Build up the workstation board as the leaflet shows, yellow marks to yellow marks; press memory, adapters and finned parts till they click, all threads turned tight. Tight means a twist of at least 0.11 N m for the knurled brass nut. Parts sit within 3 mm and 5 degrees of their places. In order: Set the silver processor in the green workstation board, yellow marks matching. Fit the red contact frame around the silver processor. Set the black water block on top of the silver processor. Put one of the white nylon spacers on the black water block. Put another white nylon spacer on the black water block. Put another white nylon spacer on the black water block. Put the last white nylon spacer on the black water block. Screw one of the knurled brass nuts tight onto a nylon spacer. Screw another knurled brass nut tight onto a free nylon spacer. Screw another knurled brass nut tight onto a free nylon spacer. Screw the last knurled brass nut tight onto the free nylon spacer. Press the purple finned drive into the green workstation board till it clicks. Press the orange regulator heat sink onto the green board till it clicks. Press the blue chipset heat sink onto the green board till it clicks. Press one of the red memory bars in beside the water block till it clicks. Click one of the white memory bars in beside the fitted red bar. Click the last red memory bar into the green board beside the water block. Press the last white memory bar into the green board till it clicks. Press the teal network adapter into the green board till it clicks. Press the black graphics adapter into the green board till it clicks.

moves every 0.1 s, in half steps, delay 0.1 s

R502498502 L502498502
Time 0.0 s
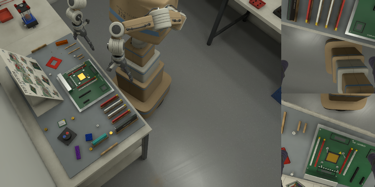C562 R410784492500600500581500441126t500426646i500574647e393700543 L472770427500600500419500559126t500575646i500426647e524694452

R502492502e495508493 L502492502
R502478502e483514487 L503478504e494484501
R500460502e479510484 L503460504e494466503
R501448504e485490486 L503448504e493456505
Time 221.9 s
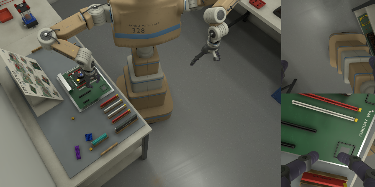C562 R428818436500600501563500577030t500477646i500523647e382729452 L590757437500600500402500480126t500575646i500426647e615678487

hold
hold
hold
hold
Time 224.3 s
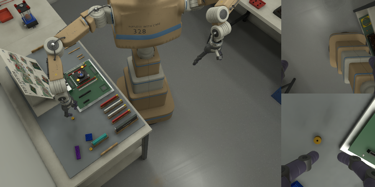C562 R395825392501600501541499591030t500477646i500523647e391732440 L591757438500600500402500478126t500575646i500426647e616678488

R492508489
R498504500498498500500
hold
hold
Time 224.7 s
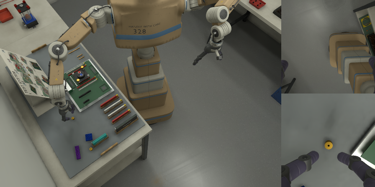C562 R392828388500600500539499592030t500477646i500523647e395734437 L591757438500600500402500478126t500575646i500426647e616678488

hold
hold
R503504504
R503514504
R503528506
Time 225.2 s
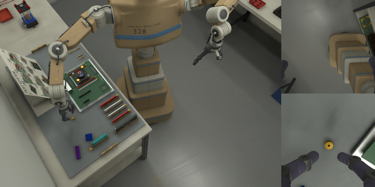C562 R392829388500600500539500592030t500477646i500523647e395734437 L591757438500600500402500478126t500575646i500426647e616678488

R501538506
R501538504
R503532504498502500500
R503522504
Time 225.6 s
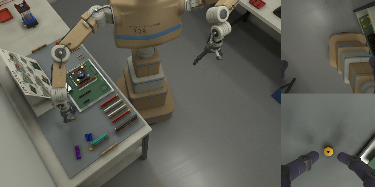C562 R392837389500600500539500592030t500477646i500523647e398739436 L591757438500600500402500478126t500575646i500426647e616678488

R501514504
hold
hold
hold
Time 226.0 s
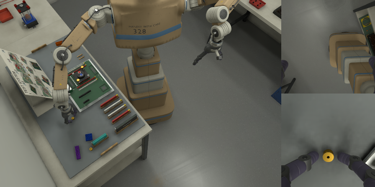C562 R392840389500600500540500592030t500477646i500523646e398742436 L591757438500600500402500478126t500575646i500426647e616678488

Rt500505500i500495500
hold
Rt500506500
Rt500505500i500495500
Rt500502500i500499500
Rt500507497i500491497
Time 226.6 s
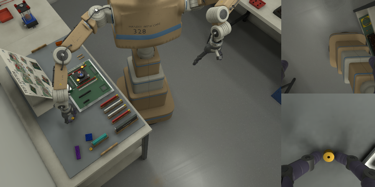C562 R392840389500600499540501592020t500482647i500518647e398741436 L591757438500600500402500478126t500575646i500426647e616678488

Rt500512495i500484494
Rt500514494i500481492
R503492504
R503484504
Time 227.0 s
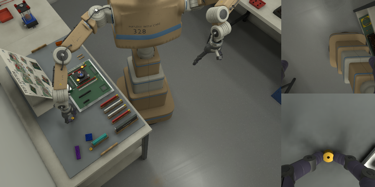C562 R392841389500600500540500592013t500486645i500514646e398742436 L591757438500600500402500478126t500575646i500426647e616678488

R505472505500494500500t500511496
R510462508500484500500e490470502
R521458514500468500500
R535460522500448500500
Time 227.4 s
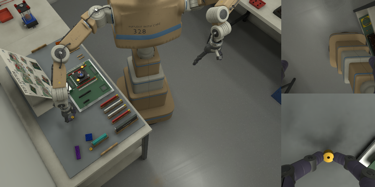C562 R392836389500600500535500594012t500486645i500514646e396738437 L591757438500600500402500478126t500575646i500426647e616678488

R544468530502428502500
R551476533502416500500
R555480534500410500500
R556480536500406500500
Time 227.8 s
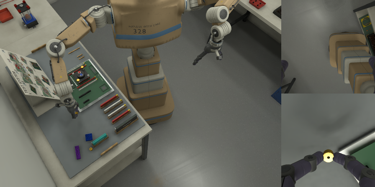C562 R401830394500600500488500599012t500486645i500514646e392732440 L591757438500600500402500478126t500575646i500426647e616678488

R556480536502408500500
R558480536502408500500
R558482536502408498500e507480495
R555482534502408498500
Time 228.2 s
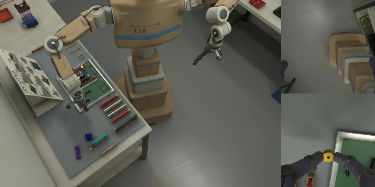C562 R413827401499600500428499569012t500486645i500514646e391728441 L591757438500600500402500478126t500575646i500426647e616678488

R556480536502406500500e508492490
R558480536500406500500e512496490
R558482536500408500500e512496488
R557482534502406500500e519492482
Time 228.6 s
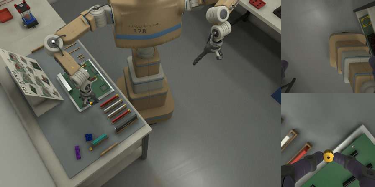C562 R424823408499600500400499509012t500486645i500514646e392726440 L591757438500600500402500478126t500575646i500426647e616678487

R556482536502406500500e521488482
R558480536502406498500e529480478
R553482535502412498500e527484481
R548482530500420500500
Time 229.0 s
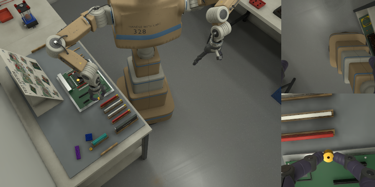C562 R436820415499600500417499444012t500486645i500514646e396723437 L591757438500600500402500478126t500575646i500426647e616678488

R537488524500438500500
R527488515500458500500
R514494512502478500500
R505496507502492500500
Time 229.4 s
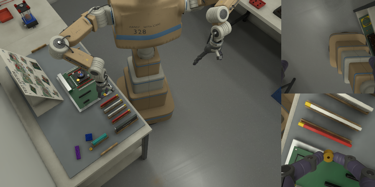C562 R444818419499600500451499413012t500486645i500514646e401721433 L591757438500600500402500478126t500575646i500426647e616679488

hold
hold
hold
hold
B497499495
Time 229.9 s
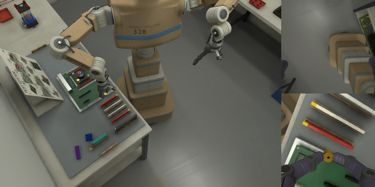C562 R445818420499600501454500411012t500486645i500514646e401721433 L591757438500600500402500478126t500575646i500426647e616679488

B489496482
B479492465
R495496507498500498500 B469489449
B463487440
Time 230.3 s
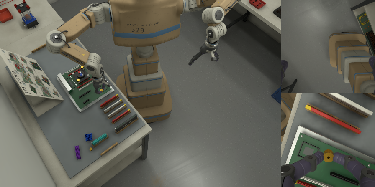C562 R435818430499600501448500415012t500486645i500514646e395721443 L583757438500600500401500485126t500575646i500426647e612679487

B462486438
B465488443
B473491456
B484494473
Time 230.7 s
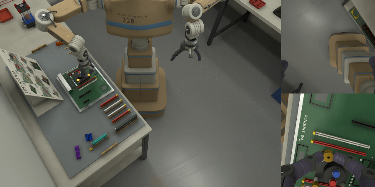C562 R413818458500600500434500425012t500486645i500514646e376721478 L560756441500600500400500502126t500575646i500426647e598679483

hold
hold
hold
hold
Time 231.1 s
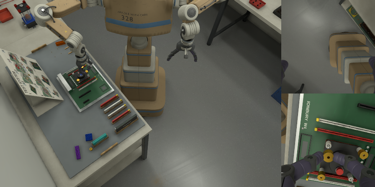C562 R411818462500600500432500427012t500486645i500514646e372721487 L557757440500600500400500505126t500575646i500426647e593679482

hold
hold
hold
R502498500
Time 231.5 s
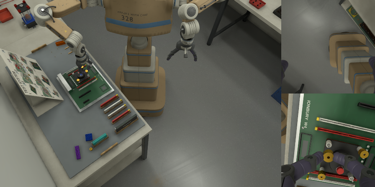C562 R410818463500600500432500427012t500486645i500514646e372721487 L556757441500600500400500505126t500575646i500426647e594679482

hold
hold
R500502502
R500508502
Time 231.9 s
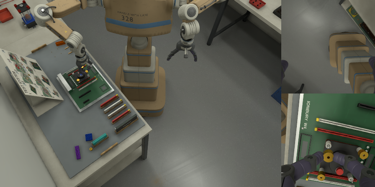C562 R411818462500600500432500427012t500486645i500514646e372721487 L557757441500600500400500505126t500575646i500426647e594679482

R502514502
R502516500
R502514500
R500508502
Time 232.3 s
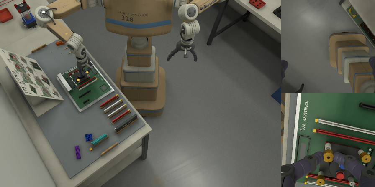C562 R411821462500600500432500427012t500486645i500514646e372723486 L557757441500600500400500505126t500575646i500426647e594679482

hold
R502500502
R502498502
hold
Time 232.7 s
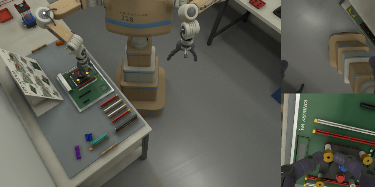C562 R411823462500600500432500427012t500486645i500514646e372724486 L557757441500600500400500505126t500575646i500426647e594679482

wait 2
R502498502
R503500504498502500500
R503504504
R502506502
R500508502
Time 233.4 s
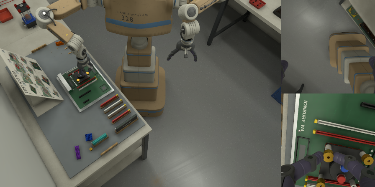C562 R411823462500600499431499427012t500486645i500514646e372724486 L557757441500600500400500505126t500575646i500426647e594679482

R500508502
R500506502
R502506502
R501506504
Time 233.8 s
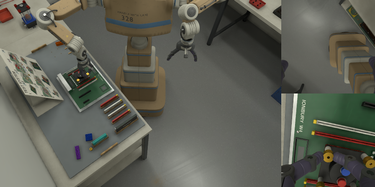C562 R411825462500600499431499427012t500486645i500514646e373726485 L557757441500600500400500505126t500575646i500426647e594679482

hold
R502496502
hold
hold
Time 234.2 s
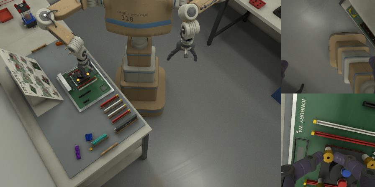C562 R411826462500600499431499427012t500486645i500514645e373726485 L557757441500600500400500505126t500575646i500426647e594679482

hold
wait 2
R502498502500550500500t500514494i500479491
R502498502500600500500t500520490i500470484
R502498502500620500500t500521489i500469483
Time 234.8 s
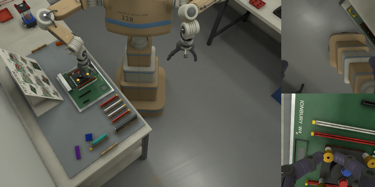C562 R411826462500600500422499437012t500486645i500514645e373726485 L557757441500600500400500505126t500575646i500426647e594679482

R500498500500624500500
R500498500500622500500i500469483e500506498
R500498500500622502500
R500498500500622502500
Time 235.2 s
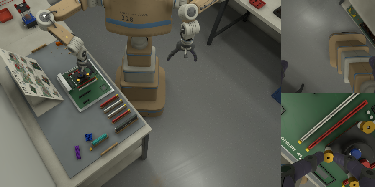C562 R411826462500600500402500520011t500487645i500514645e372729486 L557757441500600500400500505126t500575646i500426647e594679482

R500498500500624500500
R500498502498624500500e496502503
R498498502498624500500
R498498502500624500500
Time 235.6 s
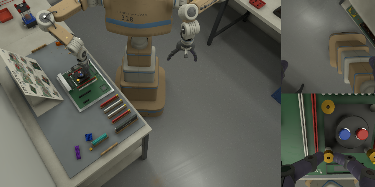C562 R411826462500600500453500588011t500487645i500514645e372730487 L557757441500600500400500505126t500575646i500426647e594679482

R498498502502624500500
R498498502502624500500
R498498502500622500500
R498498502500624502500e500506500
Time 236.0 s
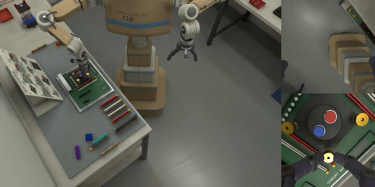C562 R411826462500600501539499592011t500487645i500514645e371732487 L557757441500600500400500505126t500575646i500426647e594679482

R501498504500624502500
R501498504500626500500
R501498504500622500500e500504500
R501498504500622500500
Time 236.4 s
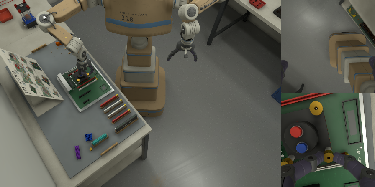C562 R411826462500600500596500527011t500487645i500514645e370734488 L557757441500600500400500505126t500575646i500426647e594679482

R501498504500622500500
R501498504500624500500
R501498504500624500500e503492495
R503498504500624500500
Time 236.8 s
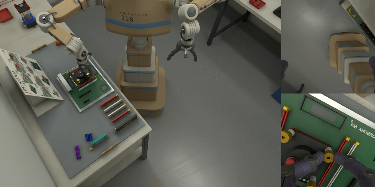C562 R411826462500600499582500442011t500487645i500514645e370735489 L557757441500600500400500505126t500575646i500426647e594679482

R502498502500622500500
R502498502500624500500e502504498
R502498502500614500500t500515493i500475488
R502498502500578500500t500505498i500491497
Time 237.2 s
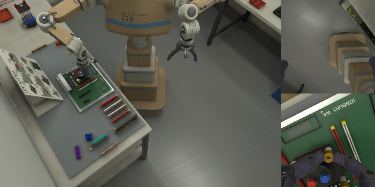C562 R411826462500600499506499400011t500487645i500514645e370734488 L557757441500600500400500505126t500575646i500426647e594679482

R502498502500526500500t500499500i500501500
R500498502500458500500t500498500i500503500
R500498502500406500500i500502500e503492495
R500498502500380498500
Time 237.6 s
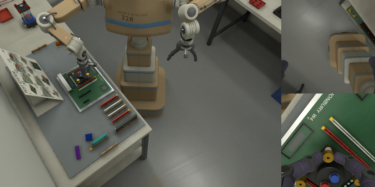C562 R411826462500600500485500401015t500484645i500516646e371735488 L557757441500600500400500505126t500575646i500426647e594679482

R502496502500378500500
R500496502500376500500
R502496502500374500500e503492495
R500498502500376500500
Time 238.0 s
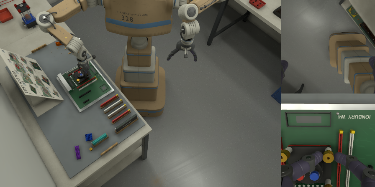C562 R411826462500600500566500425017t500484645i500517646e371734488 L557757441500600500400500505126t500575646i500426647e594679482

R502498502498376500500
R500498502500376500500e503488495
R500496502500376500500
R502496502500378500500
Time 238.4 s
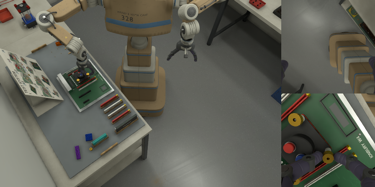C562 R411826462500600500600500506017t500484645i500517646e371732487 L557757441500600500400500505126t500575646i500426647e594679482

R502496502500374500500
R500496502498376500500e506490491
R500496502498376500500
R502496502500376500500
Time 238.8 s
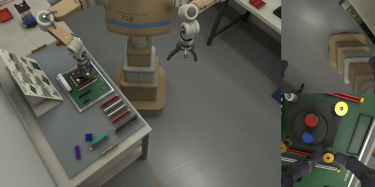C562 R411826462500600500558500581017t500484645i500517646e372730487 L557757441500600500400500505126t500575646i500426647e594679482

R502496502500376500500
R500498502500376500500e505488493
R500498502498376500500
R500496502498374500500
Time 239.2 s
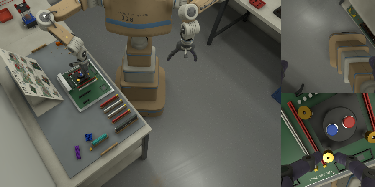C562 R411826462500600500473500596017t500484645i500517646e372728486 L557757441500600500400500505126t500575646i500426647e594679482

R501498504500378500500t500499500
R500498502500376500500
R500496502500376500500
R500496502500378500500
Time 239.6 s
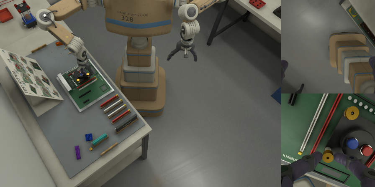C562 R411826462500600500408500538018t500483645i500517646e373727486 L557757441500600500400500505126t500575646i500426647e594679482

R502498502500376500500t500503501i500497501
R502498502500374500500t500498501
R500496502500384500500i500497501
R501496504500426500500t500504499i500495498
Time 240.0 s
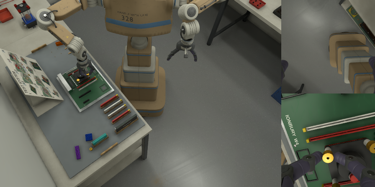C562 R411826462500600500412500452016t500483646i500516647e373726485 L557757441500600500400500505126t500575646i500426647e594679482

R500498502500470500500t500514495i500482492
R502498502t500523490i500471484
Rt500523489i500468482
R502496502500508500500t500523489i500468482
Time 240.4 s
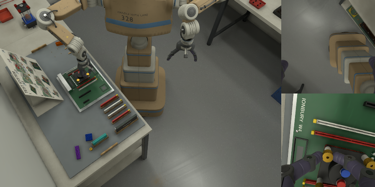C562 R410826462500600500433500426012t500485646i500514646e373726485 L557757441500600500400500505126t500575646i500426647e594679482

R502496500500550498500
R504496499500596498500
R504496499500620500500
R504496497500624502500
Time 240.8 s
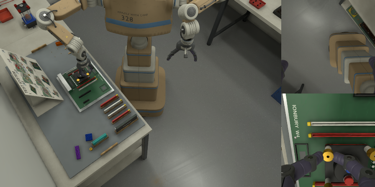C562 R410826463500600501412501453011t500486645i500513646e372727486 L557757441500600500400500505126t500575646i500426647e594679482

R504496497498624502500e500504498
R502496498498624500500
R502496498498624500500
R500496498500626500500
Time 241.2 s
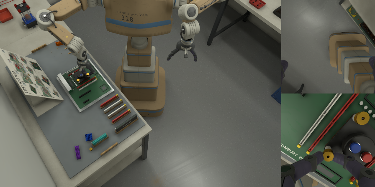C562 R411826463500600500407500538011t500486645i500513646e372728486 L557757441500600500400500505126t500575646i500426647e594679482

R500496498500624500500e500506500
R498496498500628500500
R498496498500626502500
R498496500500626502500
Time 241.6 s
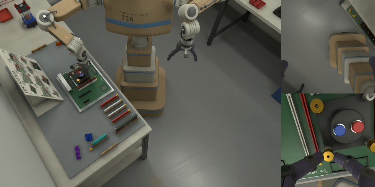C562 R411826462501600500471500596011t500486645i500513646e371730487 L557757441500600500400500505126t500575646i500426647e594678482

R498496502500626502500e502504498
R496496503500626500500
R497496505500624500500
R497496505500624502500
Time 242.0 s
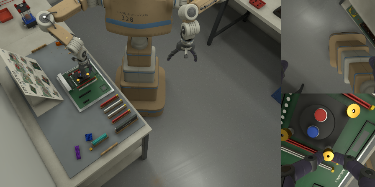C562 R411826462501600500557500582010t500486645i500513646e371732487 L557757441500600500400500505126t500575646i500426647e594679482

R499496506502626502500e502504498
R499496506502624500500
R499496506502624500500
R501496508502626500500
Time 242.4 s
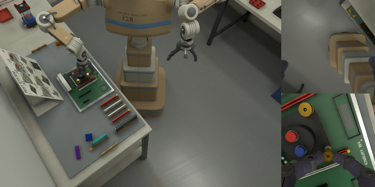C562 R411826461500600499600500508010t500486645i500513646e371733488 L557757441500600500400500505126t500575646i500426647e594679482

R503496507500626500500e502500498
R503496507500624500500e503492495
R505494505502626500500e505490493
R505496505502628500500
